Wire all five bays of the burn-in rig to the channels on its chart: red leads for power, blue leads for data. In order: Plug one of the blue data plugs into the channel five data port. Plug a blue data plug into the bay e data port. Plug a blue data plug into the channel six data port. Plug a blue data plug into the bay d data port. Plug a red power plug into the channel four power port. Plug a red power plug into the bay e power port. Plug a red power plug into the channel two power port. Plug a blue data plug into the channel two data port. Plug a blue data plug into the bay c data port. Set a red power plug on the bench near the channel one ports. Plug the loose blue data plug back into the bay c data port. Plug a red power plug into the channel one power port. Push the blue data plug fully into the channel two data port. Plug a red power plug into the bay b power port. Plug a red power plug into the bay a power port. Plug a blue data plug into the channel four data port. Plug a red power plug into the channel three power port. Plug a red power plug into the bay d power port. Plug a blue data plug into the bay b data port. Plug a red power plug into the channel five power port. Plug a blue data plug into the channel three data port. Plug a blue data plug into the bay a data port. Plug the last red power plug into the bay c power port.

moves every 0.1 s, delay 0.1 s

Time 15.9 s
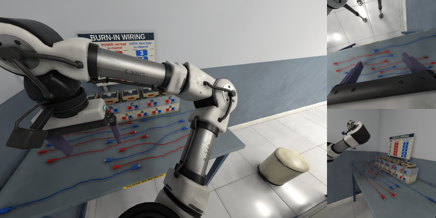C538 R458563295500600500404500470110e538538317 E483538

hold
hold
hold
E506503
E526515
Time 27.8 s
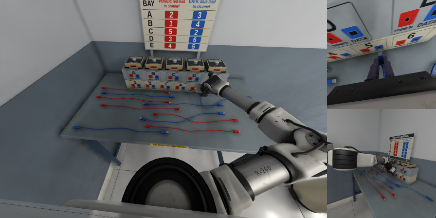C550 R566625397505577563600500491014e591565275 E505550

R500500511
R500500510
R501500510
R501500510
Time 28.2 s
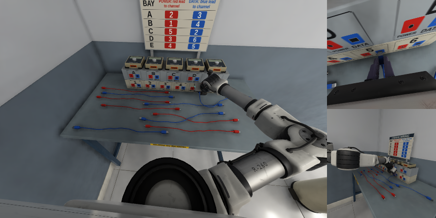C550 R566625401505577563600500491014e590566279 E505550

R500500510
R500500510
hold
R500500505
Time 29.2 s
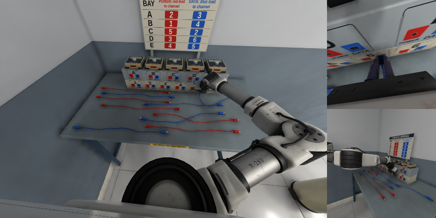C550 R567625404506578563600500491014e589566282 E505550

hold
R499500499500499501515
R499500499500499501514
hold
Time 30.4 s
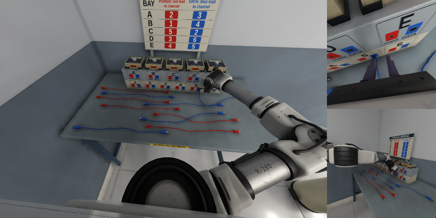C550 R574618398514577562598500478028e591562276 E505550

R543490487500519501500
R543493489501519501500
R542496491501519501500
R542498492501519501500
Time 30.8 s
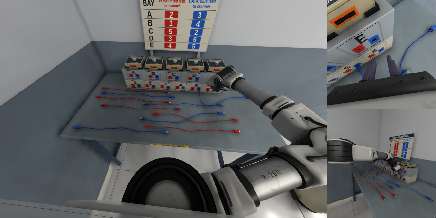C550 R591613393529577557588502453031e591558271 E505550

R542499494500519501500
R543501495500519501500
R543502496501519500500
R543503496501520500500
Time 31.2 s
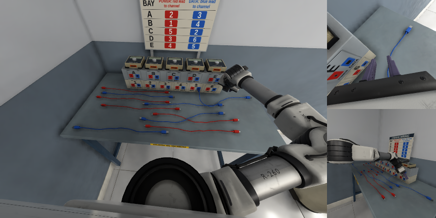C550 R609612390542577548572504431031e591558273 E505550

R542504497501519500500
R543506498501519500500
R543508500501519500500
R543510502501519500500
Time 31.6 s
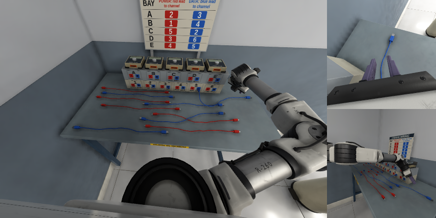C550 R627614389553577535550505414031e590561278 E505550

R543514504501519500500
R542517505501519500500
R535519505501516500500
R526517505501513499500
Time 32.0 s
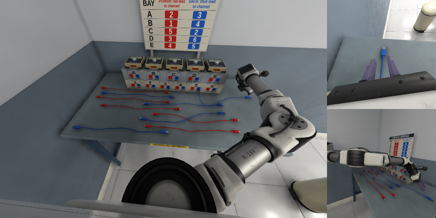C550 R645620390560577520524507403031e585567292 E505550

R516514503501508499500
R507510502501504499500
R503506501
R501502501500501500500
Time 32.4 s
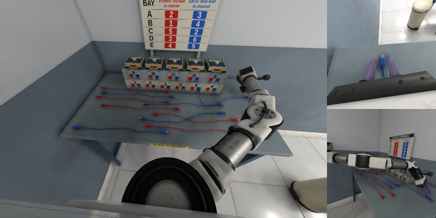C550 R653626391563577513511508401031e580572301 E505550

hold
hold
hold
hold
R499506500
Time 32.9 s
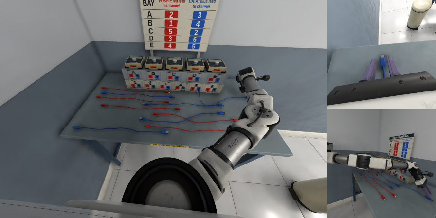C550 R653627391563577513510508401031e579573302 E505550

R498511500
R498513500
R499511500
R500508500
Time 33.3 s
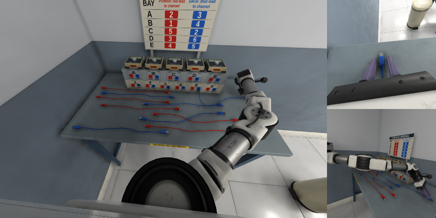C550 R652631391563577512510508401031e579575302 E505550

R500504500
R500502500
R500501500500500500469
hold
hold
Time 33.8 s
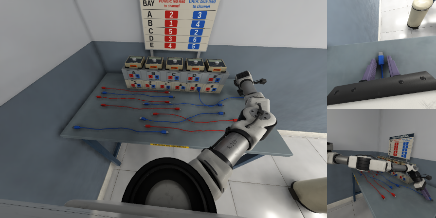C550 R652632391563577513510508401031e579576302 E505550

hold
hold
hold
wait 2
R498491499500498500500
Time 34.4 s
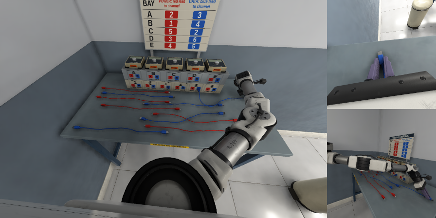C550 R652632391563577513510508401014e579576302 E505550

R494481498500496500500
R487474497500491500500
R480476497499486500500
R474482497498483500500
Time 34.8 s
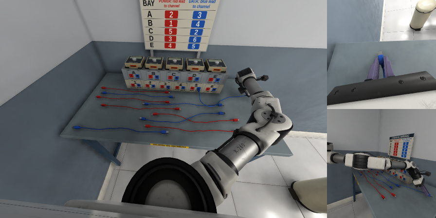C550 R648625390562577518519508402014e583571297 E505550

R471487499498481500500
R470489500499481500500
R470490500499481500500e508486474
R470491500499480500500e507488476
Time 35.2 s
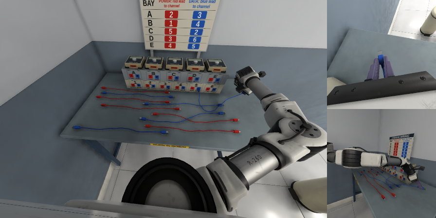C550 R636619390555577532544506411014e588565284 E505550

R470491499499480500500
R470490499499480500500
R470490500499481499500
R470490500499481499500
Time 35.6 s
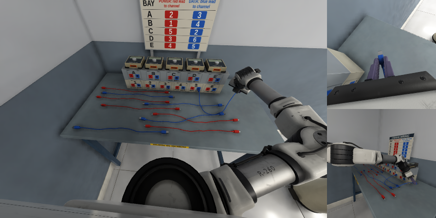C550 R624615390545577546568504427014e591561274 E505550

R470491500499481500500
R470490500499480500500
R470490500499480499500
R470490500500481499500
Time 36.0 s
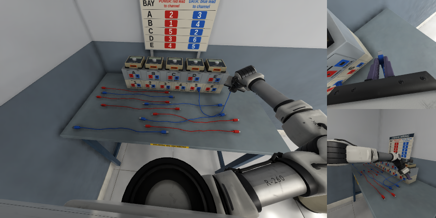C550 R611611390531577555586502448014e592559268 E505550

R470491499500481500500
R470491500500481500500
R471491502499481499500
R476493505499484499500
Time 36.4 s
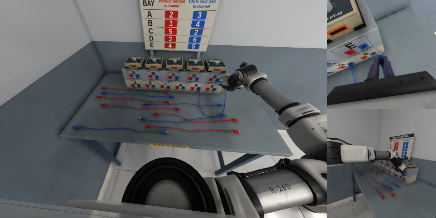C550 R599607390516577562596501474014e593559263 E505550

R482496508500487500500
R490499509500491500500
R496501508500495500500
R499501506
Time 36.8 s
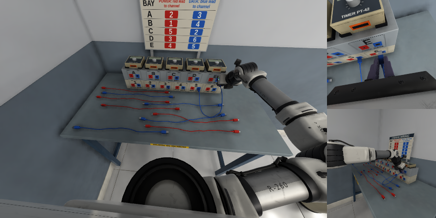C550 R592605393506577563600500491014e593561265 E505550

R500500503
hold
hold
R500500500
hold
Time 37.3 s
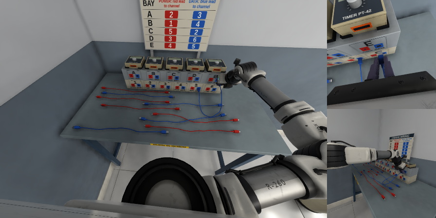C550 R592605394505577563600500491014e593561267 E505550

R500500501
R501500505
R501500510
R501500512
R500500511
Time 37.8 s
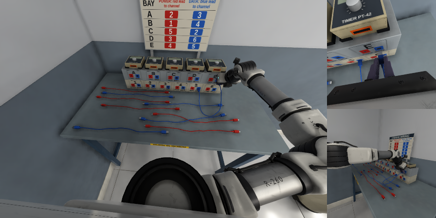C550 R592605397505577563600500491014e592562269 E505550

R501500509
R500500510
R501500510
R501501510
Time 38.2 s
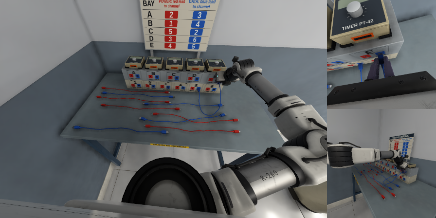C550 R593605400505577563600500491014e591562273 E505550

hold
hold
hold
R500501502
R500501499
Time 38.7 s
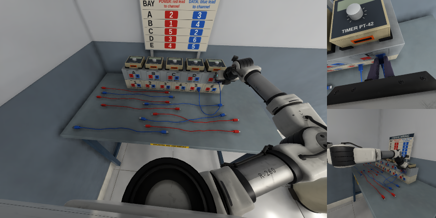C550 R593605402505578563600501491014e591562275 E505550

hold
hold
R500500498
hold
hold
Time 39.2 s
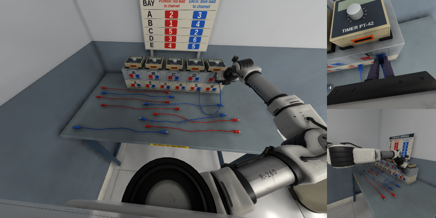C550 R593605401506577564600500491014e591562274 E505550

R500500500500500500500
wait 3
R500500500500500500515
R500500500500500500514
hold
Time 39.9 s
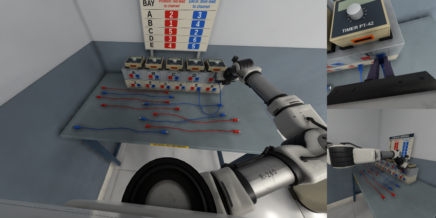C550 R593605401505577564600500491014e591562274 E505550

hold
R500497497
R499489492500502500500
R499483485501506500500
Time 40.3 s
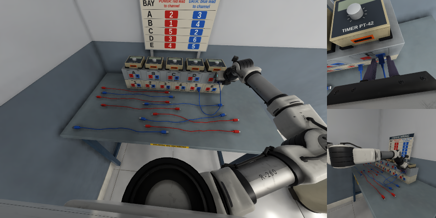C550 R593605401505577564600500491028e591562273 E505550

R498483477502511499500
R499488472503515499500
R499494471503517499500
R500500472503518499500
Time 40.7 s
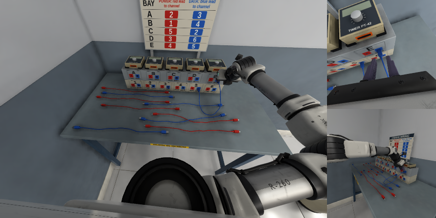C550 R592599392516575564597500477028e592555265 E505550

R501506473502519499500
R502510475502519499500
R502513476503519499500
R503516477503519498500
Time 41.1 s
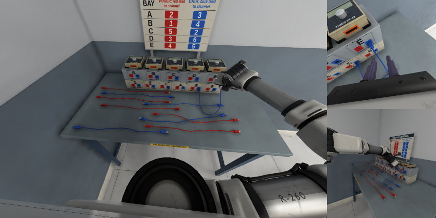C550 R592600381534572561588499452028e591550258 E505550

R503518478502519498500
R504519479502519498500
R504519481502519498500e500503509
R504520484502519498500
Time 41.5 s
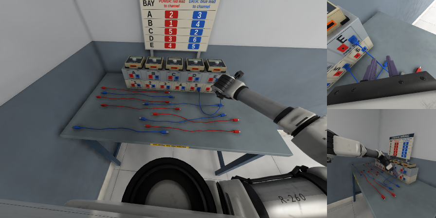C550 R594607371551569552571499430028e592552257 E505550

R504519488502519497500
R503518492502519497500
R503516497501519497500
R503515504501519497500
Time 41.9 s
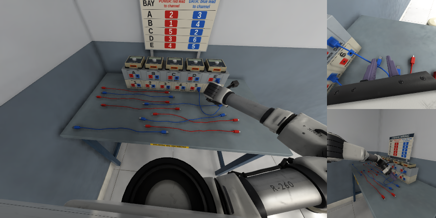C550 R595615366566565538550500413028e592555264 E505550

R504514512501519496500
R503514516501518497500
R501514515500515497500
R501513511500511498500
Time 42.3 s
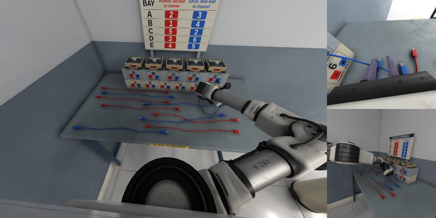C550 R597621370577561519525499403028e589561280 E505550

R501511506500507498500
R501508502500504499500
R500505501
hold
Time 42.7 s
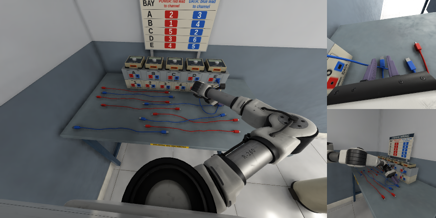C550 R597626373580559510513499401028e586566289 E505550

hold
hold
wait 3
R501500501
hold
